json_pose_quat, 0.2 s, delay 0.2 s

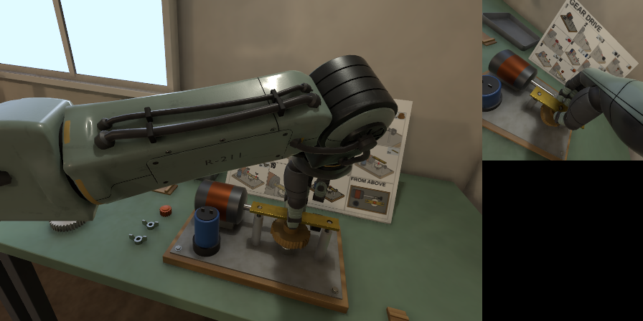R 361 -621 116, 0 0 -100, 96 -26 0, 23, tips 20 35 148, 31 77 150, 8 77 150, -13 48 75. Camera -3 -504 410, 88 -4 -47, -1 -100 7
{"arm": {"position": [0.361, -0.621, 0.116], "rotation": [0.001, 0.794, 0.607, -0.002], "gripper": 0.023, "thumb": [0.020, 0.035, 0.148], "index": [0.031, 0.077, 0.150], "middle": [0.008, 0.077, 0.150], "ring": [-0.013, 0.048, 0.075]}}

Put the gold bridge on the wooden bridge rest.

{"arm": {"position": [0.386, -0.586, 0.153], "gripper": 0.008, "thumb": [0.021, 0.051, 0.144], "index": [0.029, 0.067, 0.147], "middle": [0.007, 0.068, 0.147], "ring": [-0.013, 0.049, 0.071]}}
